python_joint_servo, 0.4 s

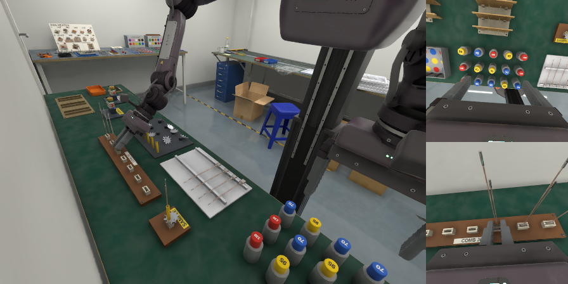R joints 58 60 -121 81 20 -20 -81, 541 -393 36, 75 0 -66, 0 -100 0, 14. L joints 100 56 -116 117 -72 -3 149, 406 239 216, 0 0 -100, 0 -100 0, 110. Torso joints 873. Base. Camera 673 229 430, -57 -61 -54, -75 65 6
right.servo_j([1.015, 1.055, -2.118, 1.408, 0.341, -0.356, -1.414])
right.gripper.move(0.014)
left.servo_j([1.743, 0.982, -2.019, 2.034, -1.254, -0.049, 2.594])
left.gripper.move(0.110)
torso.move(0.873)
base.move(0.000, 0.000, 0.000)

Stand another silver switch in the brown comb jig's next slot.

right.servo_j([1.009, 1.048, -2.117, 1.398, 0.343, -0.355, -1.411])
right.gripper.move(0.025)
